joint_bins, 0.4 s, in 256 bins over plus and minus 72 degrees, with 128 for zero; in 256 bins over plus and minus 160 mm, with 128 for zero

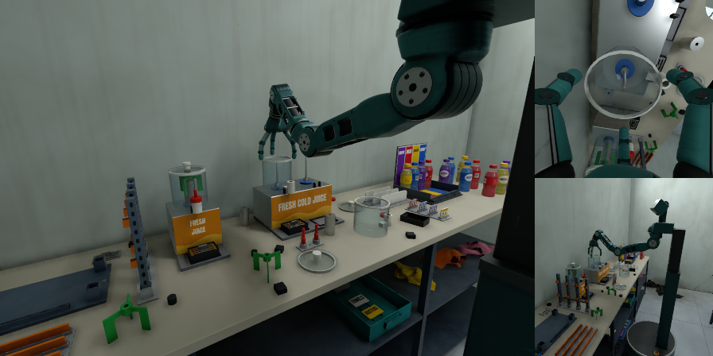R joints 2 64 69 -9 -93 -167, 691 -31 297, 2 3 -100, -95 31 -2, 134, tips 0 -75 153, 65 38 152, -65 38 152. Torso joints 635. Base. Camera -185 466 452, 86 -45 -24, -47 -88 -4

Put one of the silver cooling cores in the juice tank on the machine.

115 126 143 124 116 127 188 128 138 128 118 123 128 138 123 128 128 128 128 128
